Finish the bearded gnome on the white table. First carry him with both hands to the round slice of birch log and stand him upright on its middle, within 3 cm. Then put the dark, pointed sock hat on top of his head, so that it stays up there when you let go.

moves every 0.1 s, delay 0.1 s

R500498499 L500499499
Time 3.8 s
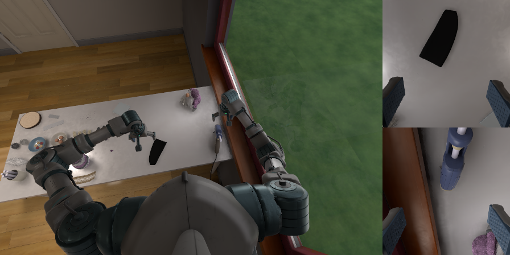C564 R548728373500600500401500488096e587680302 L439713334500600500401500488096e378649283

B502503497
B507512488
B513523477
B520534466
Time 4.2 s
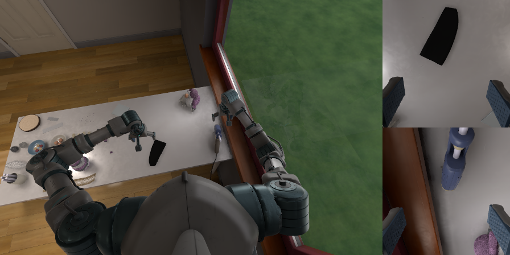C564 R545728373499600500401499488096e582680303 L436712335499600500401499488096e373649283

L492501500 B526543457
B530550451
B532553448
B533553446
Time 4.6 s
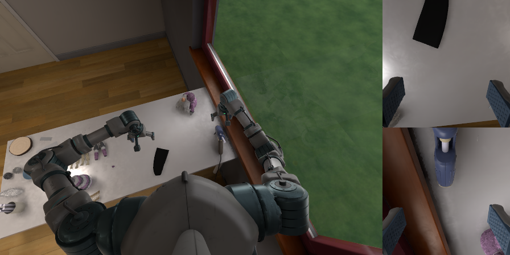C564 R545727373500600500401500488096e584680303 L436713334500600499401500488096e375649282

B532550448
B529545453
B525538460
B519529469
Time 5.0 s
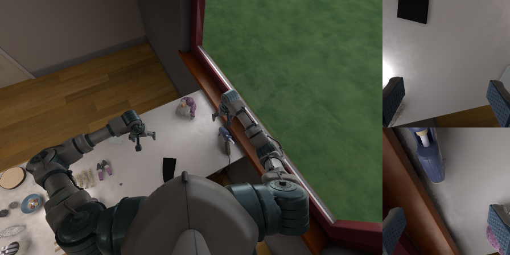C564 R549727373501600500401501488096e592679303 L440713334501600499401501488096e383649280

B512520479
B505509491
R505499497
hold
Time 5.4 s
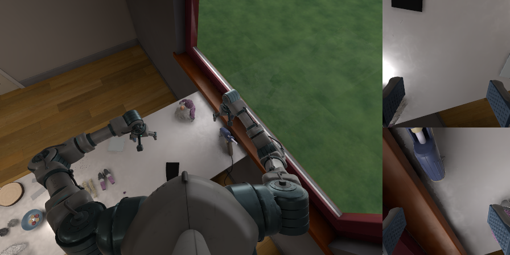C565 R551727373500600500401500488096e592679302 L442713334500600499401500488096e383650284

hold
hold
hold
hold
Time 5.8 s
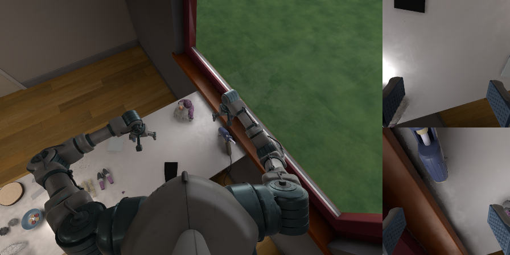C565 R547728373500600500401500488096e586680302 L438713334500600499401500488096e377650283

hold
hold
hold
R498498501500504500500 L502499503500496500500
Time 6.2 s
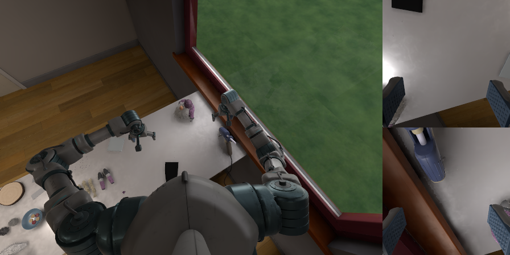C564 R548728373500600500401500488096e587680303 L439713334500600499401500488096e378649283

R494498503500508500500 L503499508500492500500
R488497505500514500500 L505499515500486500500
R483496507500520500500 L506499521500480500500
R479494510500527500500 L508499527500474500500
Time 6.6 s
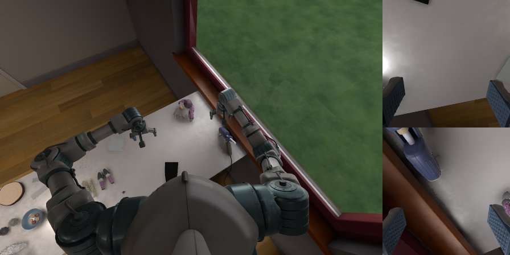C564 R542727375500600500400500508096e581680305 L440713341500600499405500468096e381651287

R475494512500531500500 L509498532501469501500
R473494513501533500500 L510499534501467501500
R473493512501533500500 L511499534501467500500
R473493512500533500500 L510499534501467500500
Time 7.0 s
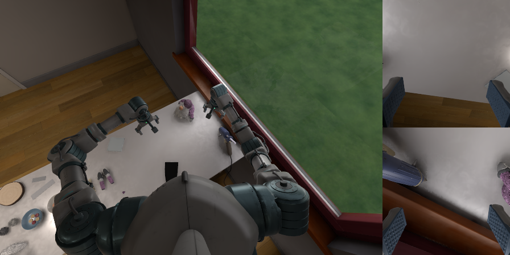C565 R531725381500600500416500554096e567680309 L444714355500600499431499427096e392654295

R474494512500532499500 L509498533501468500500
R477494510501529499500 L509498529501472501500
R481494508501524500500 L507498524502477501500
R487495505501517500500 L505498516502484500500
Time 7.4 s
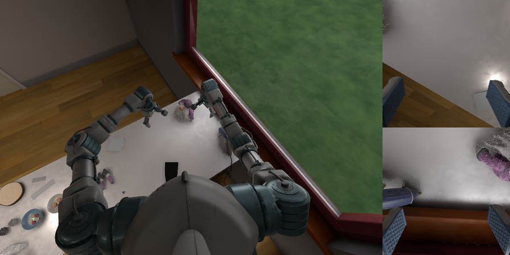C565 R521723386500600499447501585096e554676313 L448714368500600499468499405096e402654302

R492496503501510500500 L504498509501489500500
R496498500500505500500 L502498504
R500498499
hold
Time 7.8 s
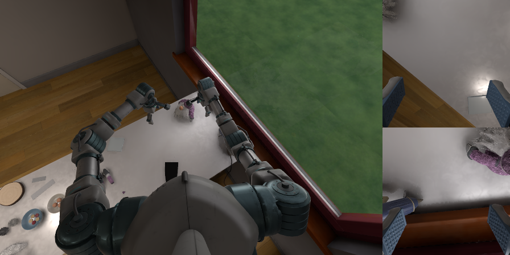C565 R518722387500600499455501590096e552675314 L449713371500600499477499403096e405654304

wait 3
R501498498 L501498498
R501497498 L501497498
hold
hold
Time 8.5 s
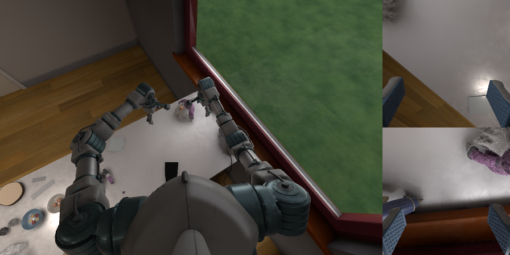C565 R519722387500600500455501589096e552675313 L449713371500600500477500403096e404654304

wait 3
R501498498 L501498498
Re501501503 Le502504501
hold
R501498499e500504503 L500498499e501505502
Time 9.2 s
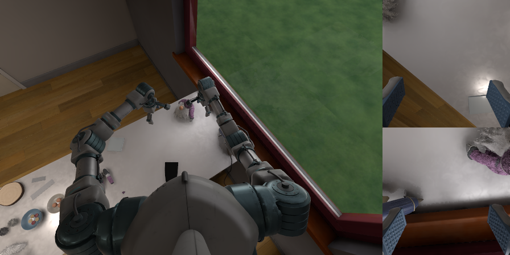C565 R519721386500600500455501589096e552675314 L449712371500600500477500403096e404654304

Re499504504 Le501504503
Re499506503 Le501506502
Re499505504 Le501505503
Re499506504 Le501506503
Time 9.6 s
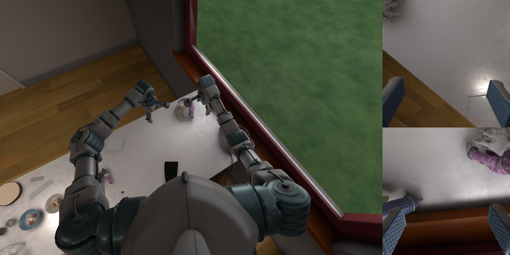C565 R519717386500600500455500589096e553674314 L449708371500600500477500403096e403653304

Re499507504 Le501507503
R500498499e499508504 Le501508503
Re499509504 Le501509504
Re499509505 Le501508503
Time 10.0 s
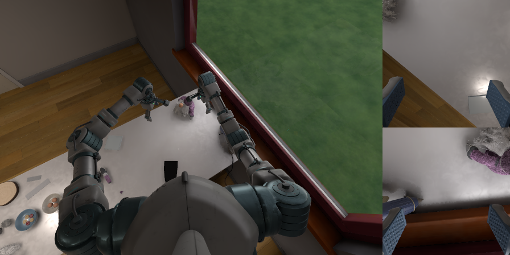C565 R519711386500600500455500589096e553673315 L449702370500600500477500403096e402651304

Re499509505 Le501509504
Re499510505 Le501510504
Re498511505 Le501510504
Re498511506 L501498499500499500500e501510504
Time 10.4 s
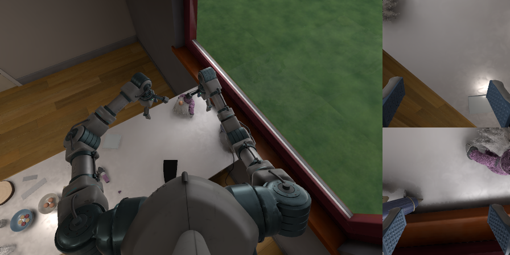C565 R519704386500600500455500589096e553671317 L449695370500600500477500403096e402648305

R500498499e498512506 Le501511504
R500497500501500500500e505509510 Le501512505
R500497499e517504514 Le501512505
Re522500516 Le502512505
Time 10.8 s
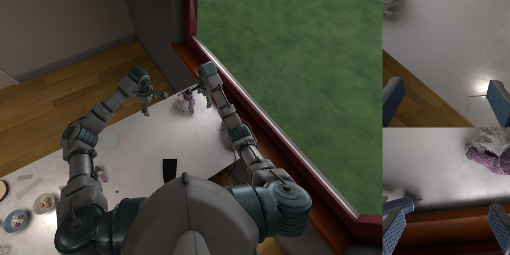C565 R518695386501600501455499589096e556667320 L449686370500600500477500403096e401644306

R502499498499500501500e520499515 L501498499e502512505
R502498499e516499514 Le502511505
Re514498513 Le502511505
Re513497512 Le502510505
